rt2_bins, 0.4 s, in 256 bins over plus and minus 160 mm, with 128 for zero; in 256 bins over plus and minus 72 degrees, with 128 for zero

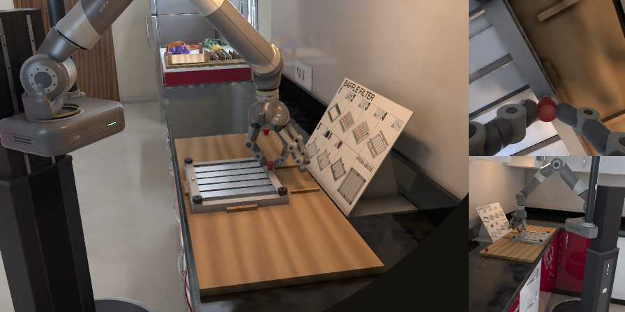R 545 311 86, 3 1 -100, 98 17 3, 16, tips 0 -20 175, 30 97 175, 0 19 177, -30 99 175. Base. Camera 1110 -828 586, -48 80 -36, 86 50 -3

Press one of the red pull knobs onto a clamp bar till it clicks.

0 128 128 121 128 128 128 253 128 128 128 128 128 128 128 128 128 128 127 128 128 128 128
